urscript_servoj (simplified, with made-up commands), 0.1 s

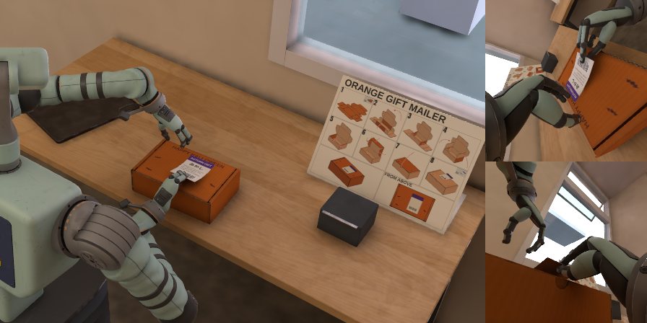R joints 25 23 -55 98 -62 -87 147, 512 -91 100, 98 7 -21, 22 -35 91, 0, tips 14 35 104, 16 42 105, 5 38 53. L joints 76 31 -55 76 99 -69 -20, 586 -10 132, 26 2 -96, -7 100 0, 37, tips 13 -15 105, 17 -64 105, 4 -64 105. Torso joints 233. Base. Camera -589 -887 1323, 66 37 -65, 53 -84 6
right: servoj([0.4388, 0.3985, -0.9633, 1.7182, -1.0898, -1.5105, 2.5635])
right: rq_move(255)
right: set_thumb([0.014, 0.035, 0.104])
right: set_index([0.016, 0.042, 0.105])
right: set_middle([0.005, 0.038, 0.053])
left: servoj([1.3222, 0.5479, -0.9599, 1.3331, 1.7266, -1.2033, -0.3413])
left: rq_move(139)
left: set_thumb([0.013, -0.015, 0.105])
left: set_index([0.017, -0.064, 0.105])
left: set_middle([0.004, -0.064, 0.105])
set_torso([0.233])
set_base([0.000, 0.000, 0.0000])

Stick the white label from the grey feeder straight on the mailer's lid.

right: servoj([0.4391, 0.3991, -0.9630, 1.7193, -1.0889, -1.5099, 2.5622])
right: set_thumb([0.017, 0.044, 0.101])
right: set_index([0.016, 0.032, 0.101])
set_base([0.000, 0.000, -0.0001])
